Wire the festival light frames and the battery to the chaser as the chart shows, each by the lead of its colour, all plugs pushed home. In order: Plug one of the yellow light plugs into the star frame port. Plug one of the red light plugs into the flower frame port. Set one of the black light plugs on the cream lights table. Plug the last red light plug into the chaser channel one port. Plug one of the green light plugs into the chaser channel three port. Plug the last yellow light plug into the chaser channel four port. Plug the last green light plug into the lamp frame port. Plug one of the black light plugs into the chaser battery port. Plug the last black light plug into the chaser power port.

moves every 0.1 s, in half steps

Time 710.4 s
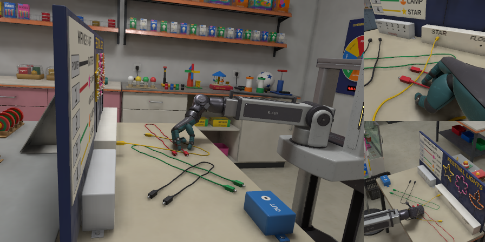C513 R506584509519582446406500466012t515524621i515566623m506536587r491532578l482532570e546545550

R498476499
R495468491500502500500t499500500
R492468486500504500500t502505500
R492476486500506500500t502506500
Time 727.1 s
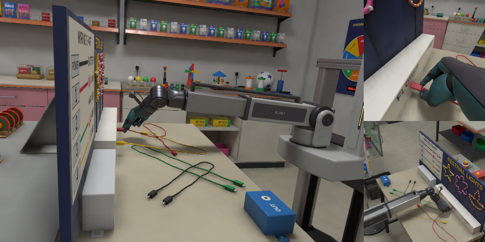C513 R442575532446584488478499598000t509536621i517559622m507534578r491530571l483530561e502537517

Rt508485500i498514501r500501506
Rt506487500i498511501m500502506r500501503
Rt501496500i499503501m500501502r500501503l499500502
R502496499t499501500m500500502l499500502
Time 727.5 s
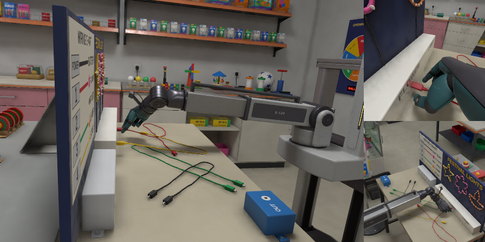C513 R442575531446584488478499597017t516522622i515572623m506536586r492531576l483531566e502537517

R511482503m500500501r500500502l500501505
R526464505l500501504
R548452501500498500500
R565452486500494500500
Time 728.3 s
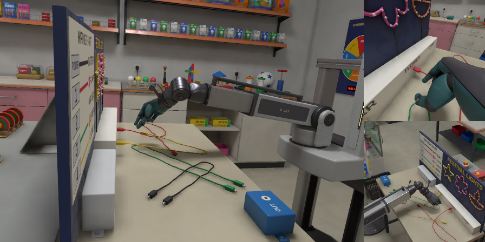C513 R460565512449583478461500592014t515525622i515571623m506536587r492532578l482532570e521528509

R538506383498472501500
R538506383498472501500
R540506383498472501500
R540506385498470501500
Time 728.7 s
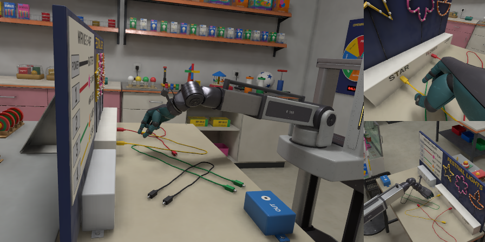C513 R468566490453583469446500584014t515525622i515571623m506536587r492532578l482532570e531529495

R540506383498470501500
R538506385498472501500
R538508383499472502500
R538508385499472502500
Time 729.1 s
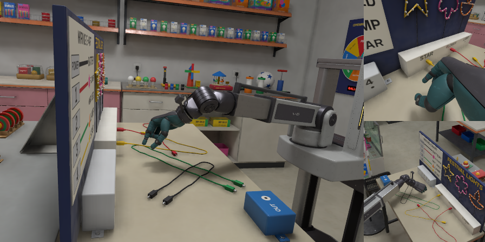C513 R477568461460582459428499569014t515525622i515571623m506536587r492532578l482532570e539531481

R538512385498472501500
R536514386498474501500
R534518393498476501500
R530522406498478499500
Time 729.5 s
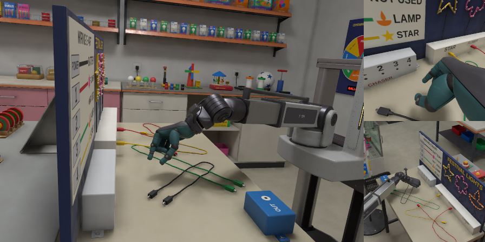C513 R486571437467581452417499555014t515525622i515571623m506536587r492532578l482532570e545534466

R524522423499480498500
R520522438499484498500
R515518456499490498500
R510512470499492498500
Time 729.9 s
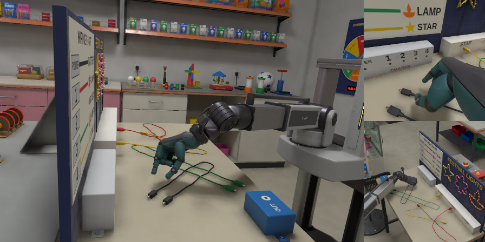C513 R490575425473582449412500547014t515525622i515571623m506536587r492532578l482532570e547537458

R504506484
R501502496
hold
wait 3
R497498503
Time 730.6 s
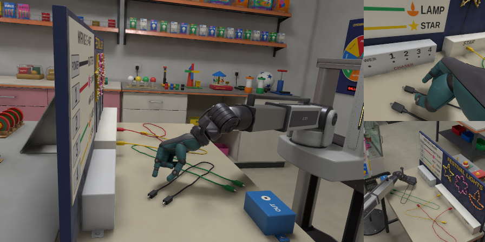C513 R491576424474582449411500545014t515525622i515571623m506536587r492532578l482532570e547538457

hold
hold
hold
R491510490t500503500i501497500
R486522479t500504499i501492499m500500499r500500499
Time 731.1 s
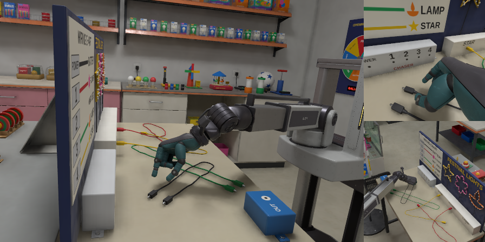C513 R490576423474582449411500545013t515525622i515570623m506536587r492532578l482532570e547538456

R482530472t500501500i500497500m499500500
R482534474t500501500i500497500m499500500
R486530481t501505499i501494499m500499498r500499498l501500499
R492522488t500502500i500499500m501500500r499500500l500500501
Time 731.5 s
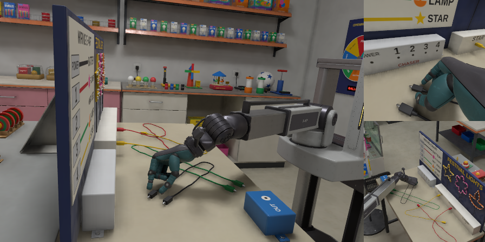C513 R487583418474582449411500545007t515528621i515564622m506536586r492532578l482532570e543544451

R496512495i500499500l500500501
Rt500505499i501495499m500500499r500499498l501500499
Rt499500501i500501500m500500501r501500500l501501501
Rt499503499i500497499m499500500r500500499l501500500
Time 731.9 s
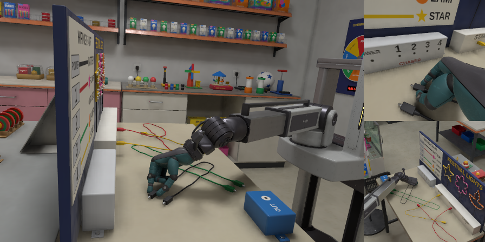C513 R486584417474582449411500545001t516532621i516560622m506536586r491531577l482532569e543545450

Rt500507498i501492498m500499497r500499497l501500498
Rt500513496i502485496m500498496r500499496l501499496
Rt500510497i501490498m501498496r500499496l502499496
R499496502t500508497i501493498m501498496r500499496l502500496
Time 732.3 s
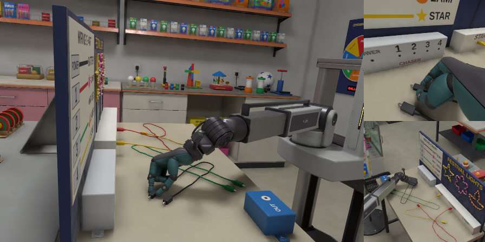C513 R486584417474582449411500545000t516534621i516558621m506534582r492530575l483531566e543545450

R499486504t499503499i500498499m500499496r500499496l502500496
R499476504t500503499m500499496r500499496l501499496
R502466506m500499496r500499496l500500497
R502466506m500499496r500499496l500500498
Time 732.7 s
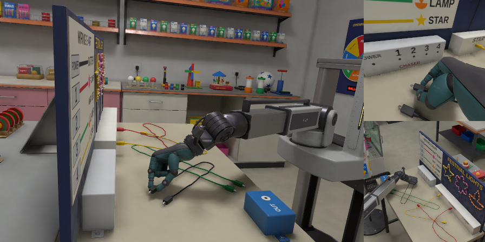C513 R487581417474582449411500545000t516534621i516560621m507533578r492529571l484531562e543541451

R502470506500502500500
R499482502m500500497r500500497
R498492501
hold
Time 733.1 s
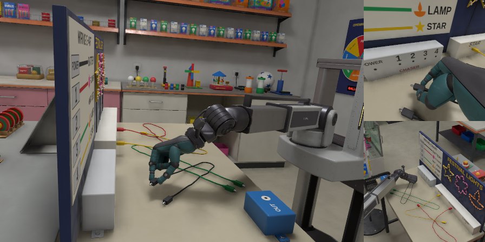C513 R487576418474582449411500546000t516534621i516560621m507533574r492529568l483531560e543538451

hold
R502482516500504500500
R509460531500510500500
R513438546500516500500
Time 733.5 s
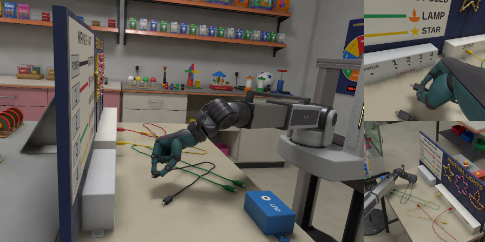C513 R488570422471582450414500550000t516534621i516560621m507533574r492529568l483531560e545534452

R516424558500520500500t501504499i500496499r500500497
R520414571500524500500t502505499i501494499m500500499l500500499
R523412583500528500500t501507498i501492499m500500498r500500496
R527418588500532500500t501508497i501491498m500500497l501500499
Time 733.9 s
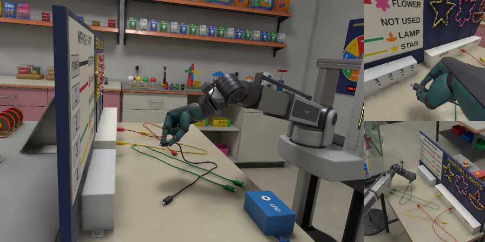C513 R493553437463582456424500565000t516534621i516559622m507533572r492529566l483531558e551520459

R529426596500536500500t501510496i502490497r500500497l501500499
R533438601500540500500t501511496i502489497m500500498
R536448606500542500500
R539458609501546498500t501514496i502486496r499500498
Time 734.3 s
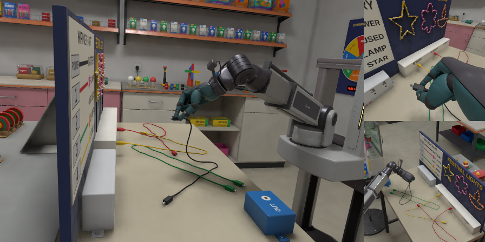C513 R500540459451581468445500584000t516534621i517558622m507533570r492529565l483531557e558509469

R537466610501546498500
R534476613502548499500
R531488618502550499500t502516494
R526504620502550499500
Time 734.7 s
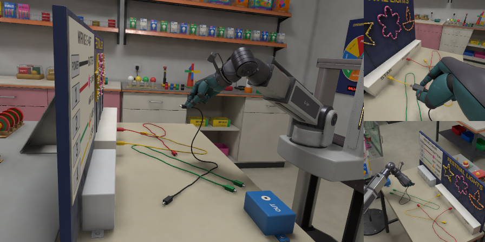C513 R507536483444581486477500597000t516533622i517557621m507533570r492529564l483531557e562505478

R521518619501550498500
R517532618499550498500
R514542615500550500500
R511550613502550499500
